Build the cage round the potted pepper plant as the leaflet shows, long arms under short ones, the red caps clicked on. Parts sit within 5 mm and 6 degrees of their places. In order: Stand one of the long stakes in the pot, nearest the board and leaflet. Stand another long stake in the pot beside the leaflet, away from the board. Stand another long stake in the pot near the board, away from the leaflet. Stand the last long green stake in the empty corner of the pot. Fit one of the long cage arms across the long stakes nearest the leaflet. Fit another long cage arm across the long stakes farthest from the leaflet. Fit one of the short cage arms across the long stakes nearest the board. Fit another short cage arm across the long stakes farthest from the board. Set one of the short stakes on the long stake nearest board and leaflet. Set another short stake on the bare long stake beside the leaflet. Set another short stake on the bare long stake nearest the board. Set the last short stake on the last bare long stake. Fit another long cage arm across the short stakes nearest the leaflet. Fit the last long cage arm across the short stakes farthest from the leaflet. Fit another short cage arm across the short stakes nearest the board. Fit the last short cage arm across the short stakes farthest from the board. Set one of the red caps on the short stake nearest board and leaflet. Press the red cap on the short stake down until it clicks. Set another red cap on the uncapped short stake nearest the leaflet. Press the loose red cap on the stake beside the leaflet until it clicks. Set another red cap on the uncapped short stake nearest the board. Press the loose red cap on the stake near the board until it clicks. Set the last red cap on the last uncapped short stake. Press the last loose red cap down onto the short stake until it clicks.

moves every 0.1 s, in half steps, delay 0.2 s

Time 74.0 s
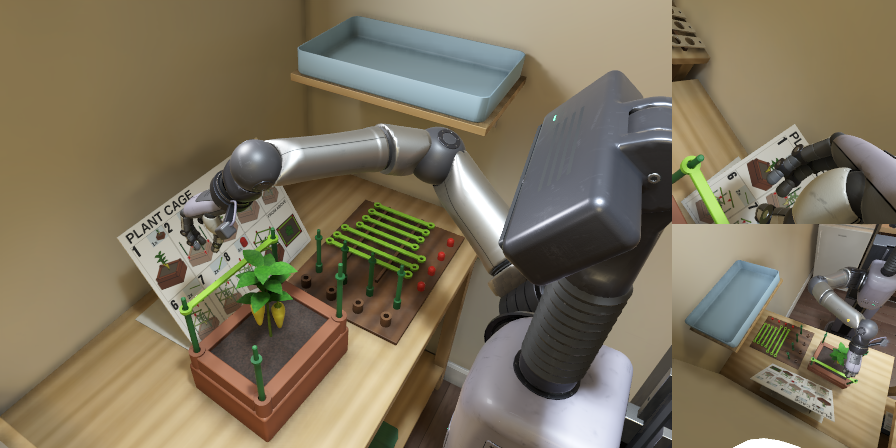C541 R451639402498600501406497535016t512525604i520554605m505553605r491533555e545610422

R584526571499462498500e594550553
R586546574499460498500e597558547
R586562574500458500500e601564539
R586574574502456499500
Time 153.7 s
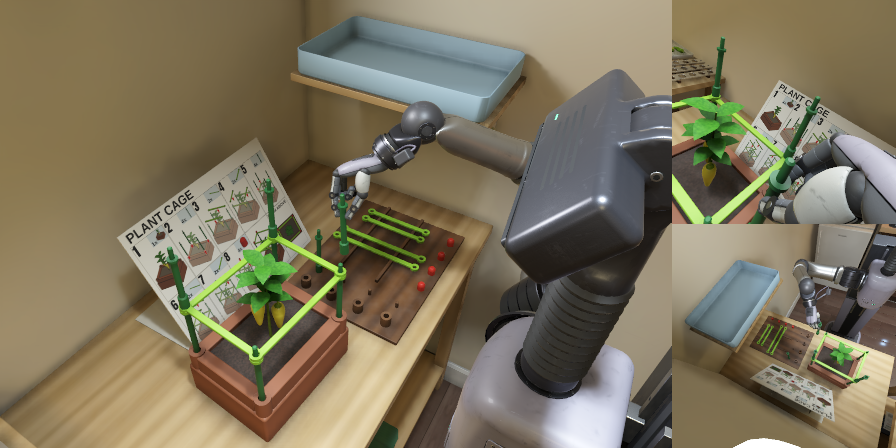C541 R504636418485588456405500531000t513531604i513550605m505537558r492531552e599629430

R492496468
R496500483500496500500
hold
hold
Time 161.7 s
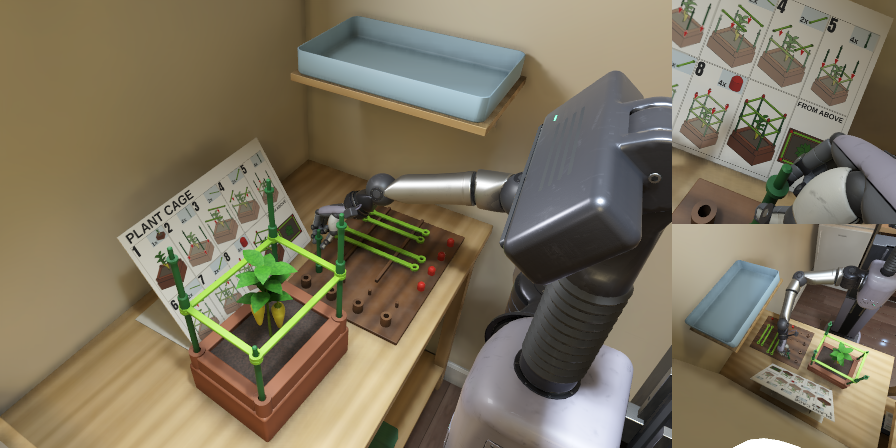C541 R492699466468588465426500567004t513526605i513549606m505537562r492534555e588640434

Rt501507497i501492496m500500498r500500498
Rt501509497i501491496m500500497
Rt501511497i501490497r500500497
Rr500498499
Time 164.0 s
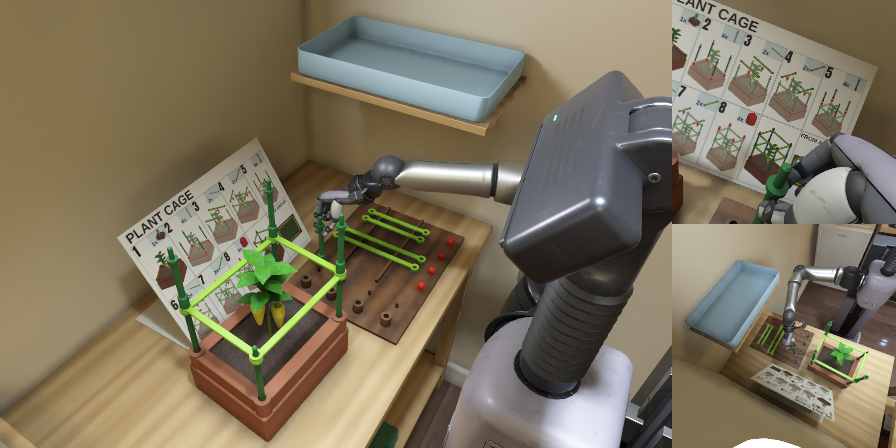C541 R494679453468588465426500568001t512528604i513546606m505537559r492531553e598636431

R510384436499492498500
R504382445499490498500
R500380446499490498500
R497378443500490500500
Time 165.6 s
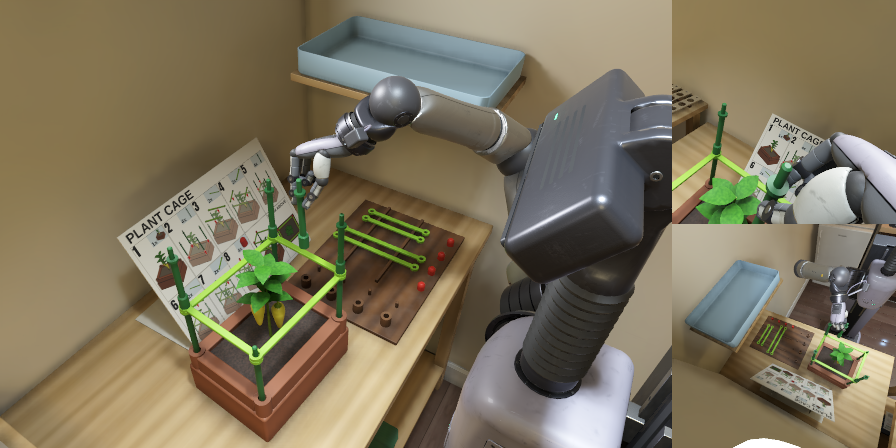C541 R485618396475588460415500553001t512528604i513546606m505537559r492531553e575613431

R438540383500490500500e413476475
R446550389500492500500e420482475
R460556409498494501500
R473554432
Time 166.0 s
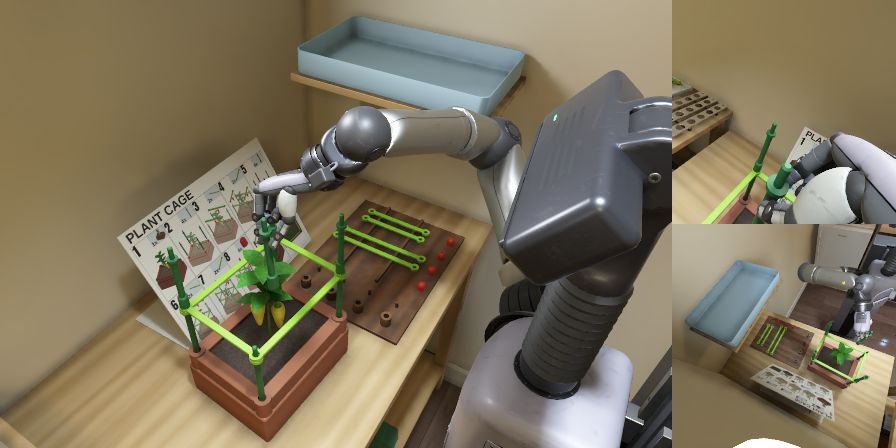C541 R474623377478589459412500548001t512528604i513546606m505537559r492531553e560609427

R486540460
hold
R499506493500500500500
hold
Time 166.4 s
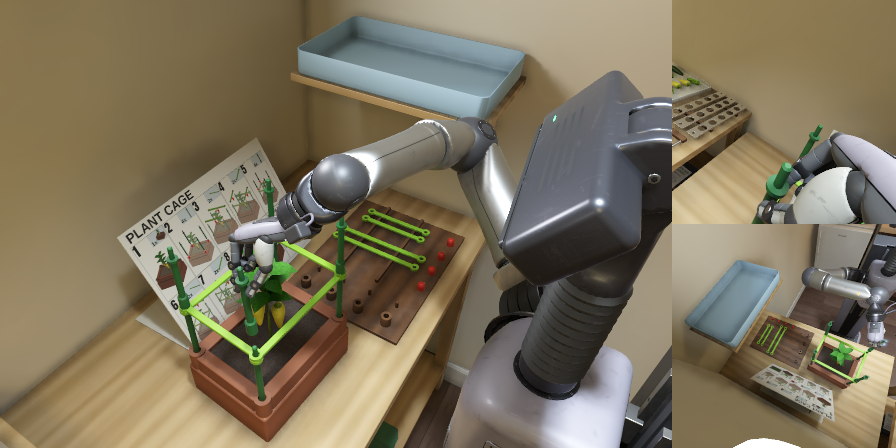C541 R470631366478588458411500546001t512528604i513546606m505537559r492531553e554608425

hold
hold
R506508495501500504500
R514518491501500507500
R514522491501500507500
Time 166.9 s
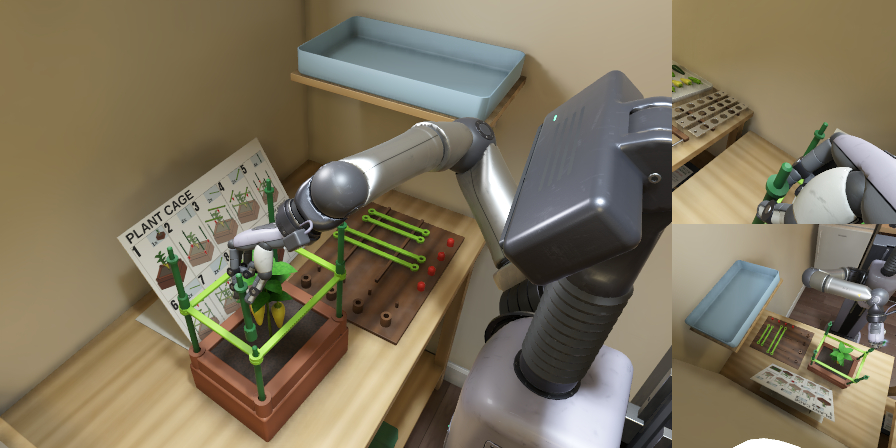C541 R470631366478588458411500546001t512528604i513546606m505537559r492531553e554608425

R509518492
R502514496
R500514497
R499514498
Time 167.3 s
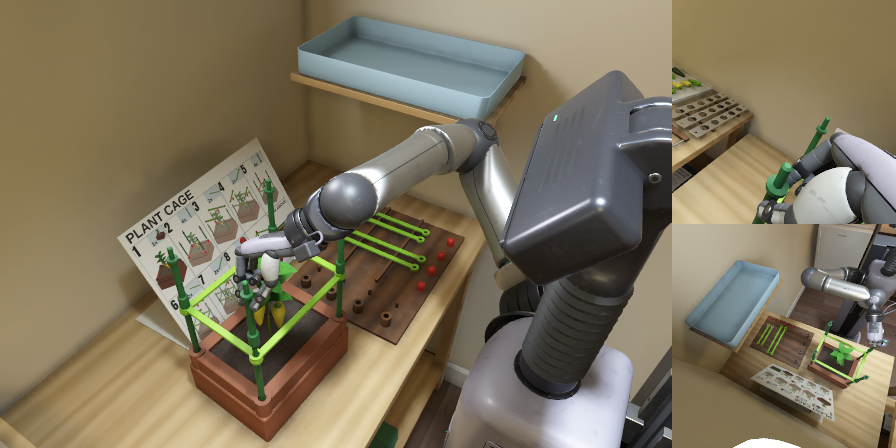C541 R472634365475588459412497546001t512528604i513546606m505537559r492531553e555609426

R500514497
R500516497
R500518497
R500520497
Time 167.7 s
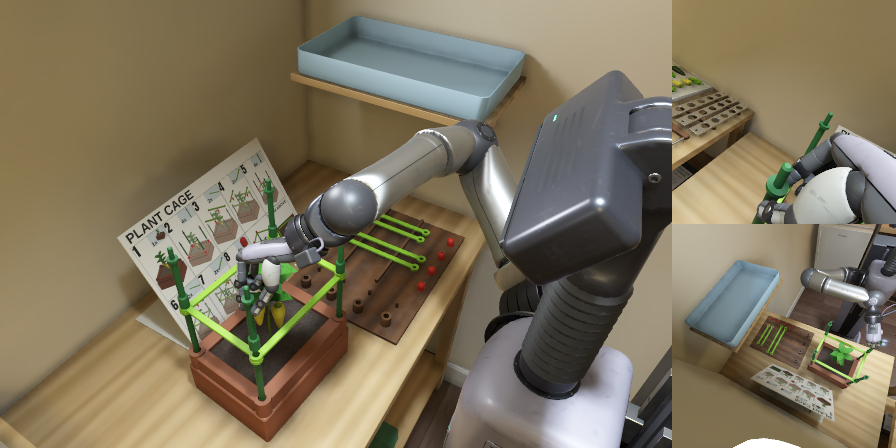C541 R472637365475588459412497546001t512528604i513546606m505537559r492531553e555610426

R500520497
hold
hold
hold
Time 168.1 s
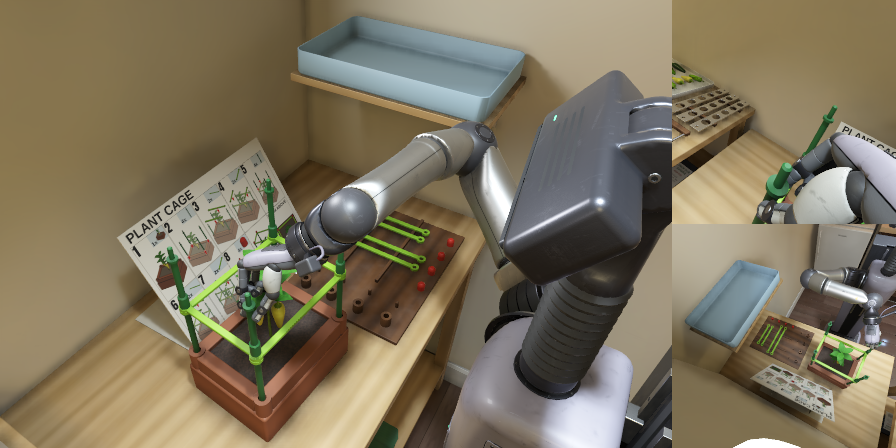C541 R472641365475588459411497546001t512528604i513546606m505537559r492531553e555611427

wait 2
R499498498t501505499i501495499
R499496498t500499500i500499500e497506503
R500494497t500498500i500501500
R500492497t500497500i500503500
R500492497t500497500i499504500
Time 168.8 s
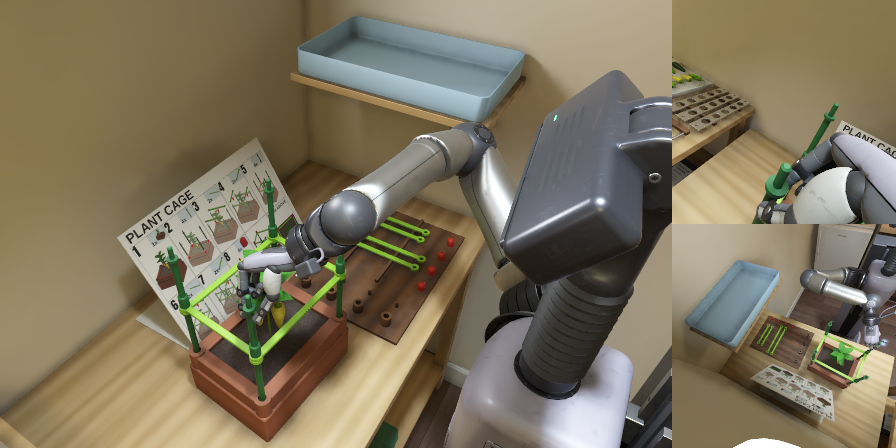C541 R472641365475588459411497546003t512527605i513547606m505537559r492531553e555612427

R500488497t500493500i499511499m500500501r500501501
R500470497t500486500i499516499m500500502r500502502
R500452497t501490500
R500436497t501494500m500500502r500502502
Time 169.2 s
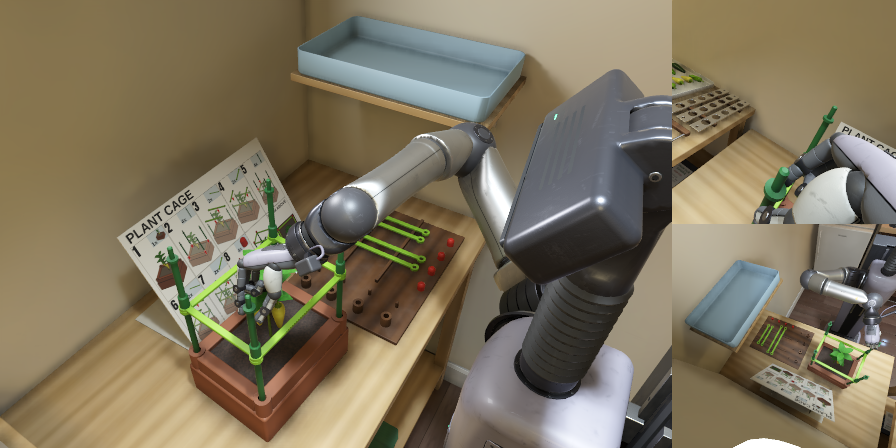C541 R472638365475588459411497546014t512520605i513556606m506537560r492532554e555611427

R500436497i500503500
R500452497
hold
hold
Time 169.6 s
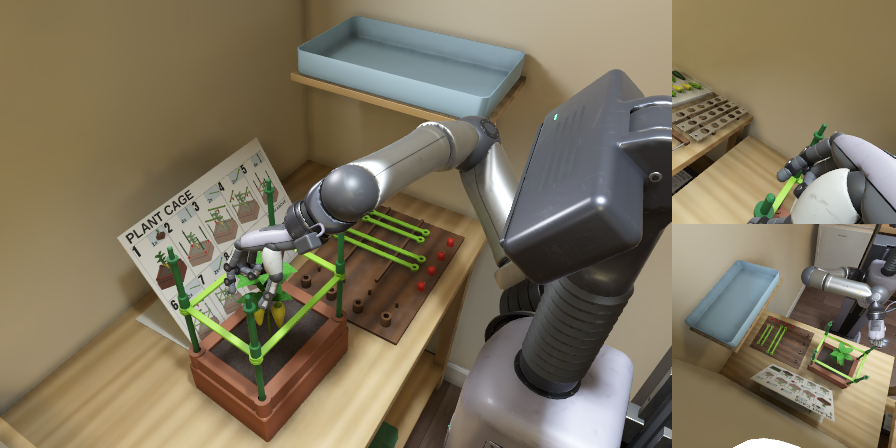C541 R472629365475588459411497546024t513514605i512565605m505537562r492533556e556608425

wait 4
R499500498
hold
hold
Ri500501500m500500501
Rt500495501i502507501m499501510
Rt500486501i504516501m499509527
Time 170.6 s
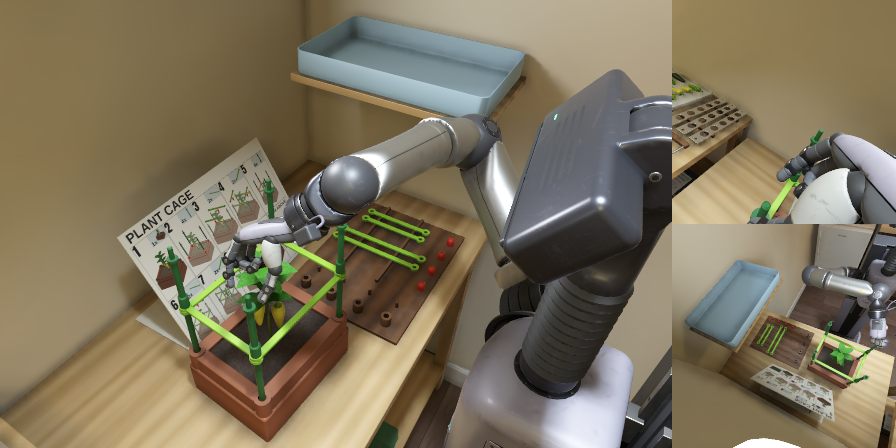C541 R472628365475588459411497546025t513514605i512565606m505537562r492533556e556607425

Rt500479499i506521499m499533540
Rt500481498i505516498m501550533
Ri504510497m501541517
Ri502504499m501526503
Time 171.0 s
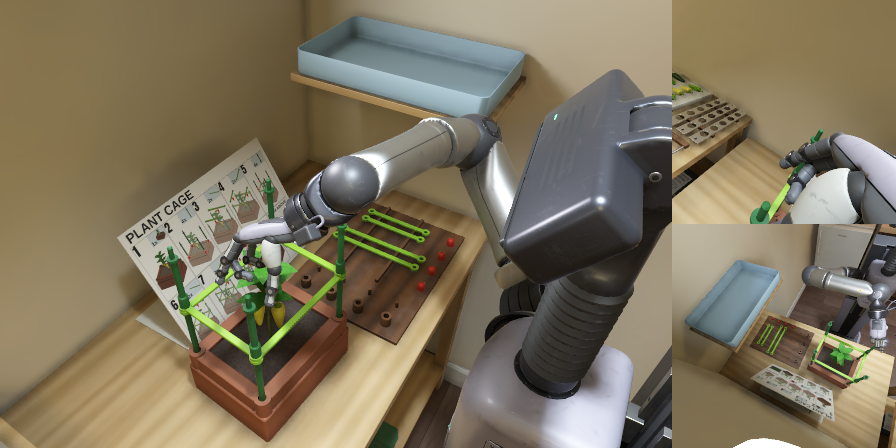C541 R472628365475588459411497546066t513495605i518585605m505562602r492533556e556607425

Rm500511499
hold
Rt500499500
Rm500501500
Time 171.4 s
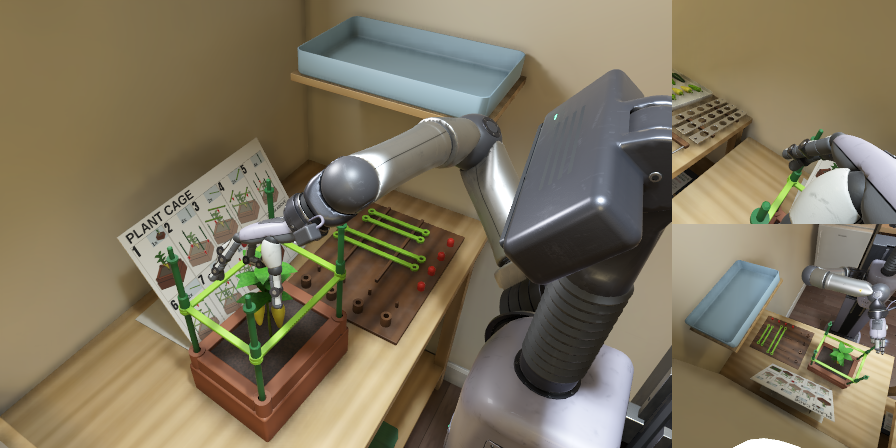C541 R472628365475588459411497546081t512490603i520589604m505589605r492533556e556607425

R503504507502504499500t500511501i500492501m500491500
R510512525502510499500t500513501i500488501m500487500e516512510
R517518556505518496500i500487500m500488500e532518518
R523518589506528495500t500507500i500489499m500488500e547522523
R526514615509534492500t500507500i500489500m500488500e557520523
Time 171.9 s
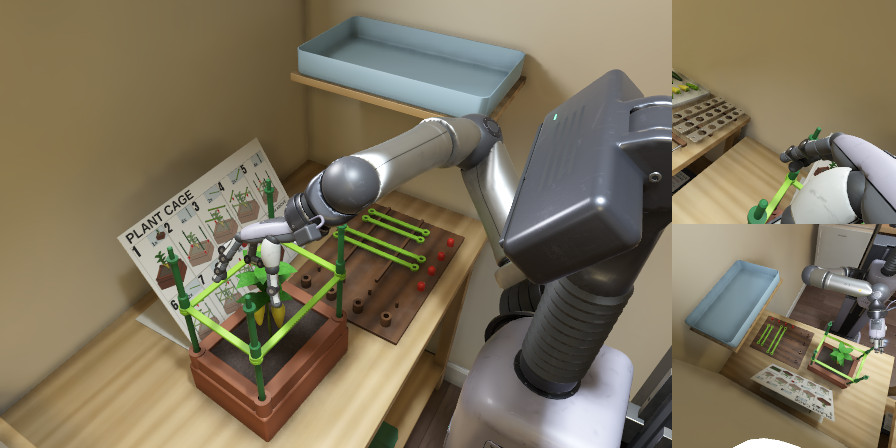C541 R472629367474588460413497549069t512498604i519579606m505580605r492533556e558608426

R526510628509540492500t500513499i500487500m500488500e560518521
R527510632511540491500t500502498i500487500m500488500e558520517
R529514631511540491500t500507499i500488500m500488500e555522514
R535522629510540490500t500510500i500490500m500489500e554526513
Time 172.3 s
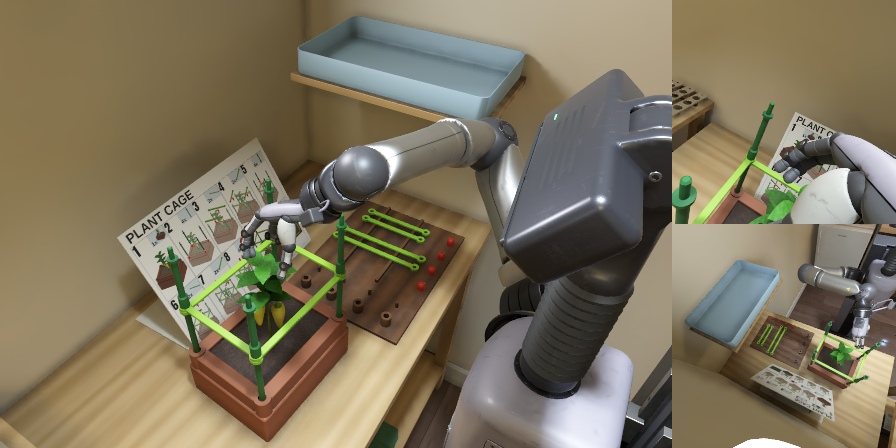C541 R476631384471590468422497563048t512508605i520568605m505568605r492533556e565611429

R544532624508542491500i500496500m500495500e556530512
R552540618507542489500t500511500i500497500m500496500
R558550613507542489500t500501500i500498500
R563558606506540488500t501505498i500495499m500495498r500500498
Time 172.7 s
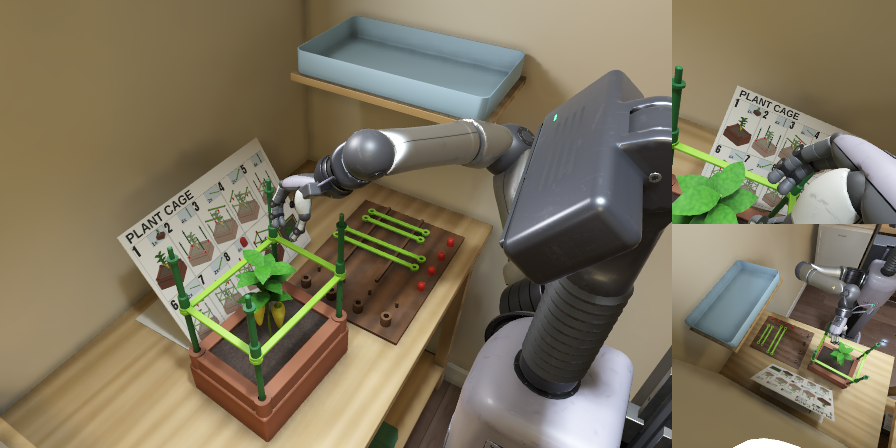C541 R483636409470593481441498581024t512519605i520555605m505555605r492533556e577616432

R565564602506540488500t500501500i501500500m500499500r500501500
R567570595506540488500t500506499i500499500m500498500r500500499
R568574594504540486500t500501501i500502501m500502501r500500501
R569576591504540486500t500502500i500499500m500499500
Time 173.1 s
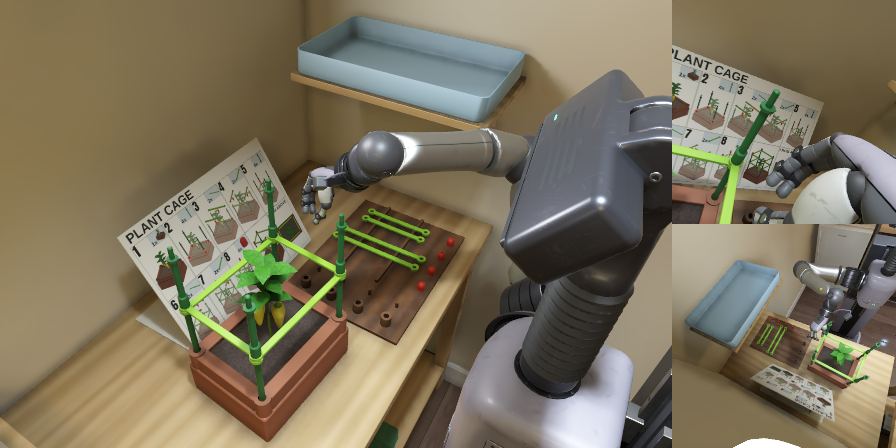C541 R494646428472596490462498592017t513523604i520552605m505552605r492534555e587623432

R567578590503542487500i500501500m500501500
R565580589503542487500m500501500
R562584589503542487500
R559588589500540487500
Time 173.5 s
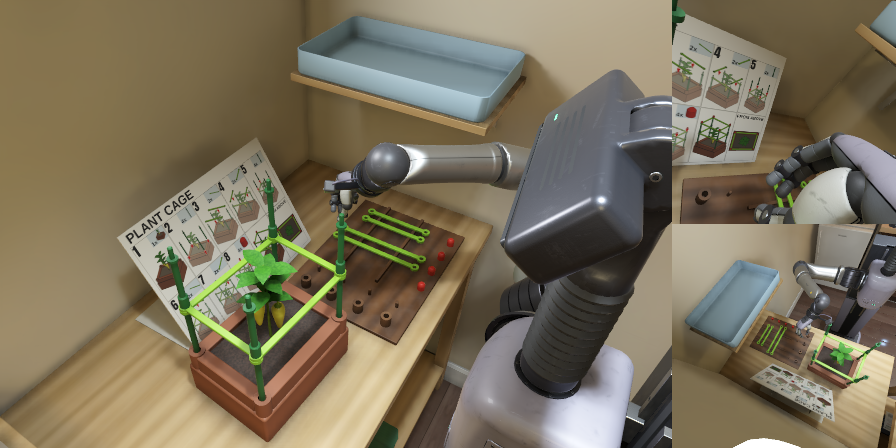C541 R505657442478597497481499598015t513525604i520553605m505552605r492534555e593628432

R556590588500540487500
R555590590500540487500
R552592589499540486500
R548596587497540487500
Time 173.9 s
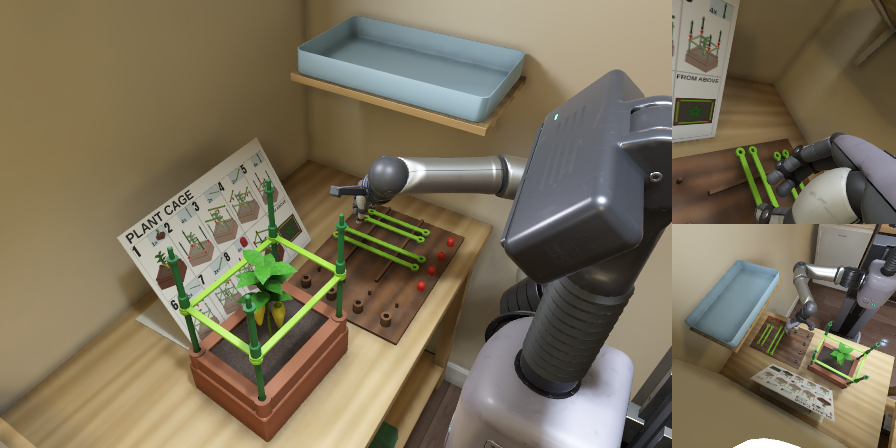C541 R515672457484599501505499600016t513525604i520554605m505554605r492534556e597632431

R544600586497540487500e470514511
R540602584497540490500
R538604582497540490500
R532600572495538491500
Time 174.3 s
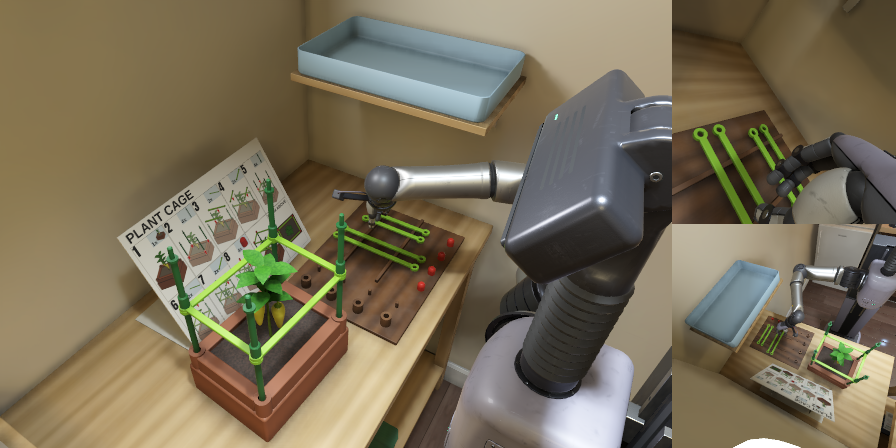C541 R525690474494600502531500595016t513525604i520554605m505554605r492534556e593635433

R527594555497530493500
R517572537498520494500
R509540518500510497500
hold
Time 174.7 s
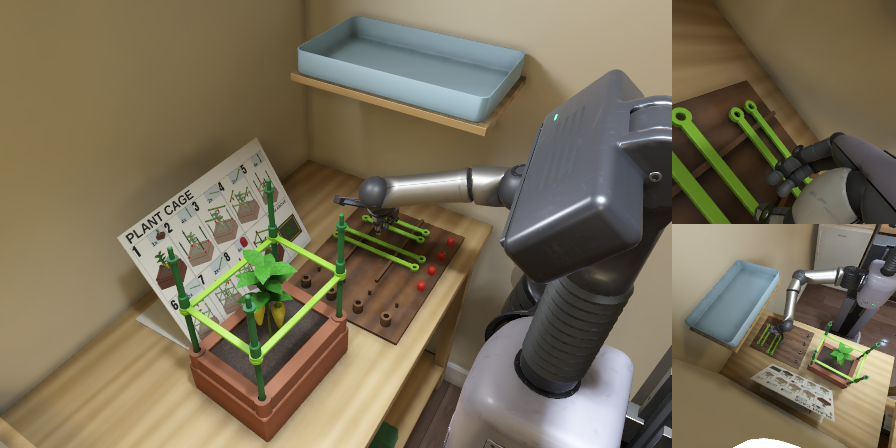C541 R531707486499600500550500587016t513525604i520554605m505554605r492534556e583637434

hold
hold
hold
hold
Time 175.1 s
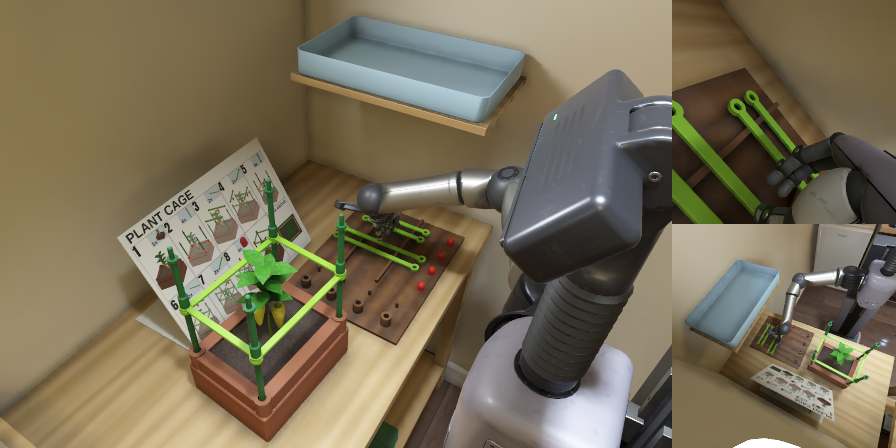C541 R532711487500600500552500585016t513525604i520554605m505554605r492534556e582638435

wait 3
R499512498
R500524497
R500534497
R500530497
R499522498500498500500
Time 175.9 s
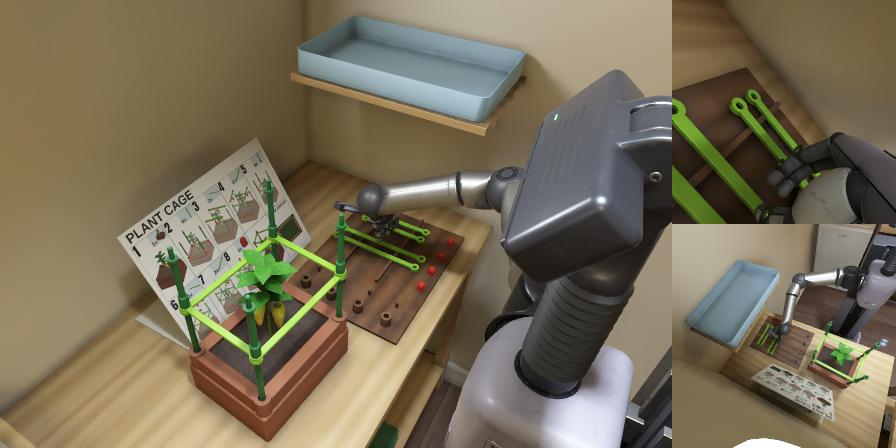C541 R531713487500600500552500585016t513525604i520554605m505554605r492534556e581638435

R499514498
hold
hold
hold
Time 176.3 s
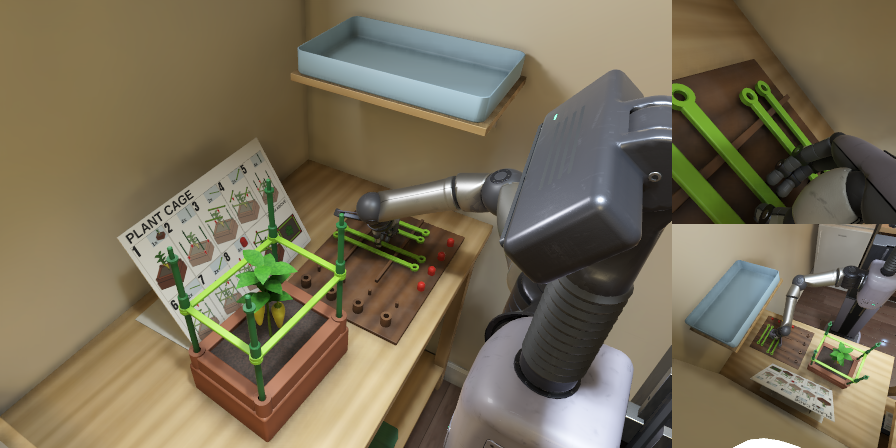C541 R531717487500600500552500586016t513525604i520554605m505554605r492534556e580639435

hold
R502498496t500504500i500495500m500495500
hold
R502498496i500495500m500495500
Ri500495500m500495500
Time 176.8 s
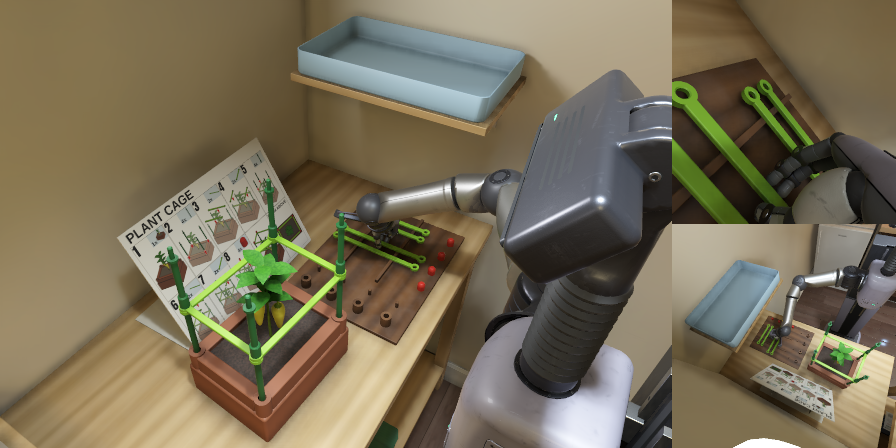C541 R532718487500600500552500586011t513527604i520551605m505551605r492534556e580639435

Rt500505499i500498499m500498499
Rt501515495i499494497m500494497r500500498
Rt503524490i498490495m499491494
Rt503525489i498489495m499489494r500500497
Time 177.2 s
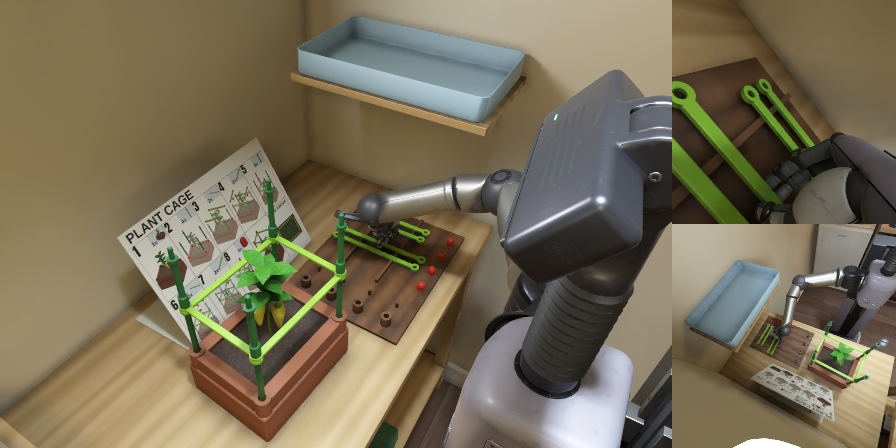C541 R532718487500600500552500586008t513528604i520549605m505549605r492534555e580639435

Ri497488495m499488494
Rr500500498
Rr500496499
Rm500489495
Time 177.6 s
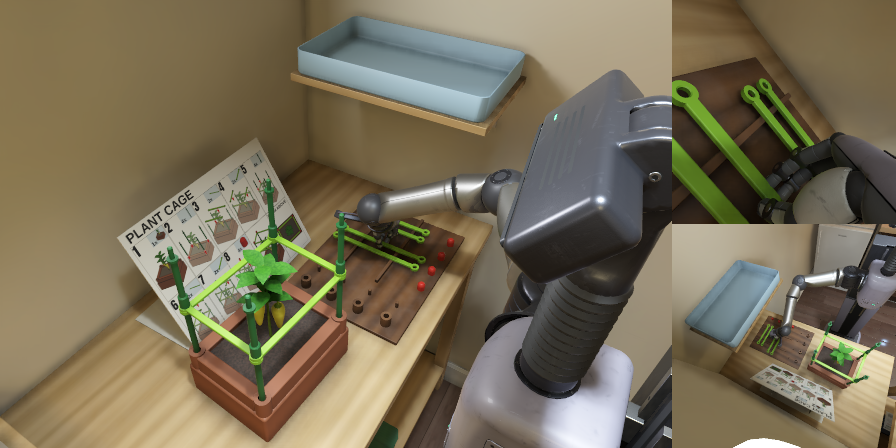C541 R532718487500600500552500586006t513530604i519549605m504548605r492534552e580639435

hold
Rr500498501
hold
Rt502523490
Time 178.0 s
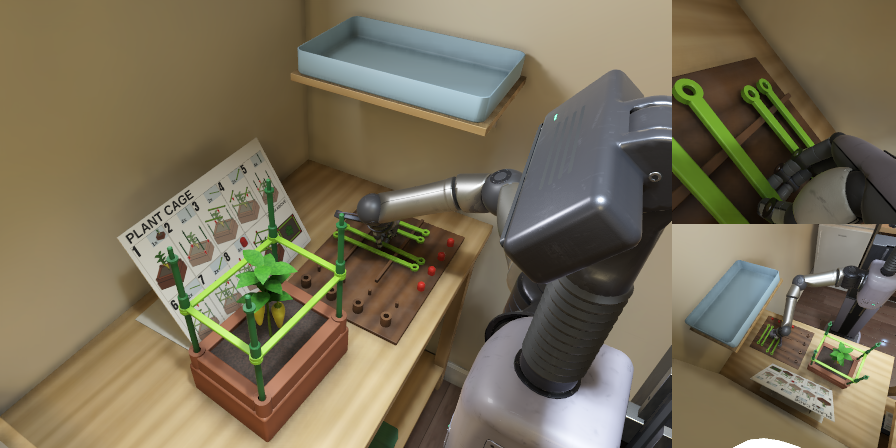C541 R532718487500600500552500586006t513530604i519549605m505548605r492530552e580639435

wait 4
R500476497
R499450496
R497420490500494500500
R492402478500486500500
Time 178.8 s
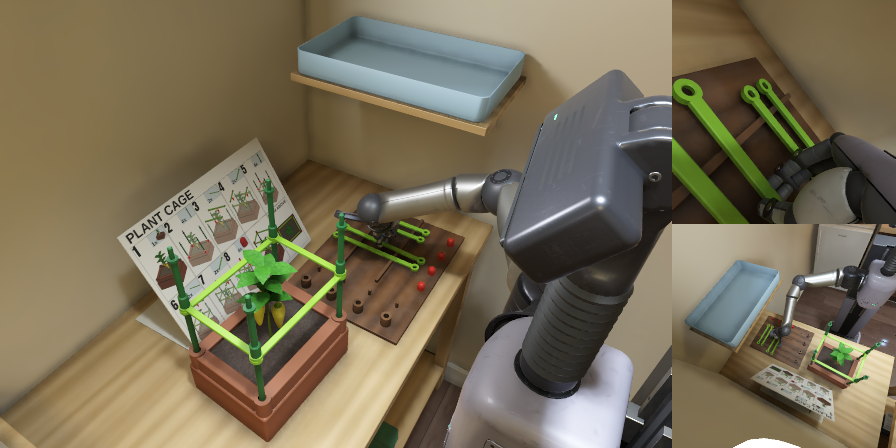C541 R532716487500600500552500586006t513530604i519549605m505548605r492529553e581638435

R487398459502474499500
R481400441502464499500
R472404425502456499500
R468406416502452499500
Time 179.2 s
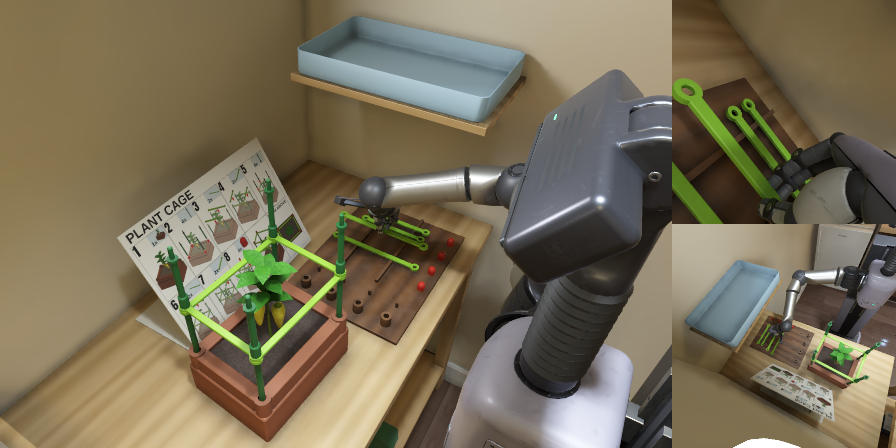C541 R530701483500600500543500590006t513530604i519549605m505548605r492529553e589635434

R462404412502452499500
R459402412502452499500
R460398416500452500500
R461394421500450500500
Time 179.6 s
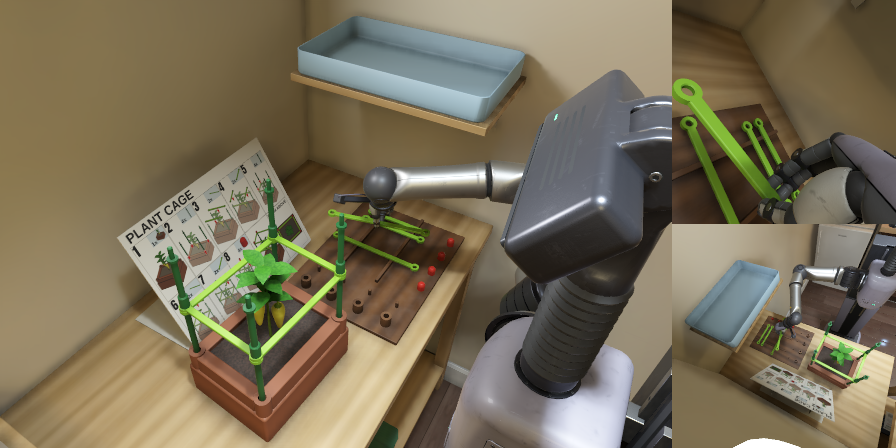C541 R525685469500600502517498598006t513530604i519549605m505548605r492529553e595633432

R462390425500450500500
R461388426502450499500e496484501
R459388427502450499500
R456390430502450499500
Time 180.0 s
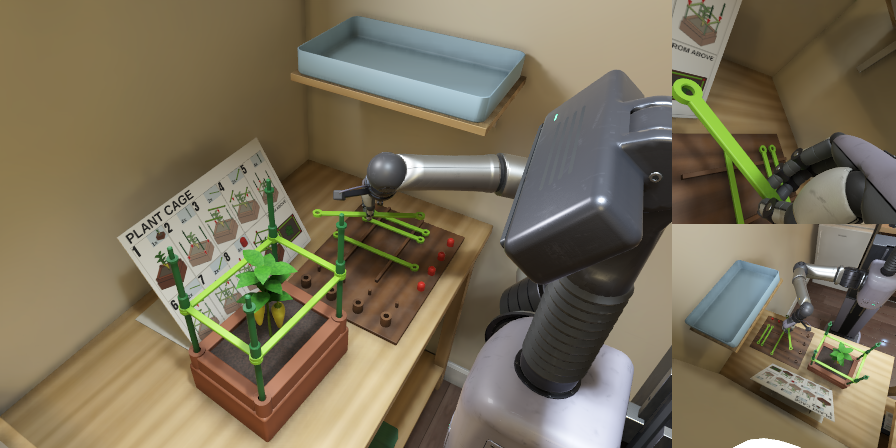C541 R518667456500600502489498599006t513530604i519549605m505548605r492529553e596630431

R452392431501450502500
R446394433501450502500
R437398432501450502500
R430402433500452500500
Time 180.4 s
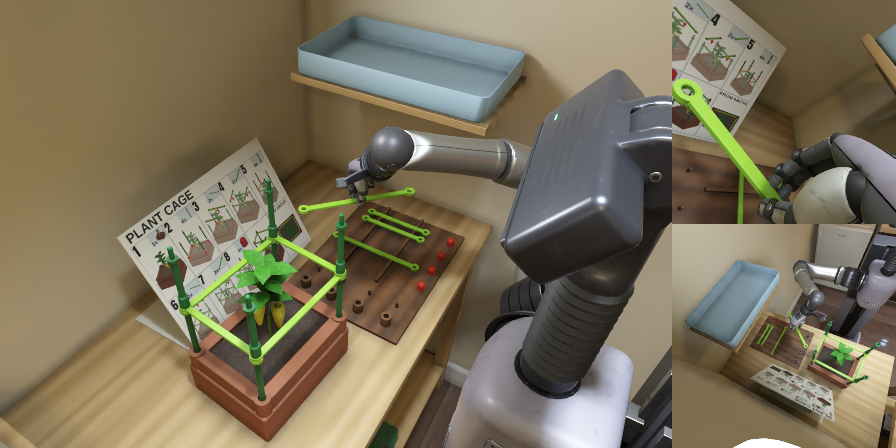C541 R510649445499600503460497592006t513530604i519549605m505548605r492529553e592625432

R420408433501452502500
R413416434501450502500
R406424435501450502500e422454489
R402430436501452502500
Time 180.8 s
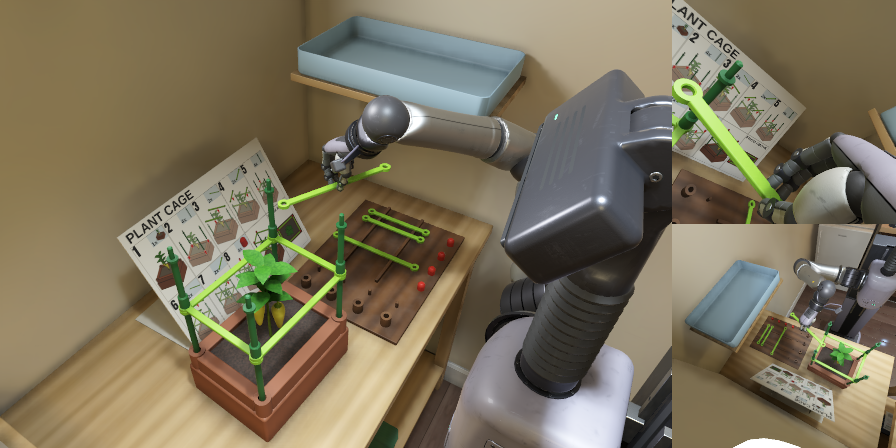C541 R500634436498600503439496579006t513530604i519549605m505548605r492529553e585618431

R393436435501462502500
R389442436501474502500
R383452432
R385464431e390462447
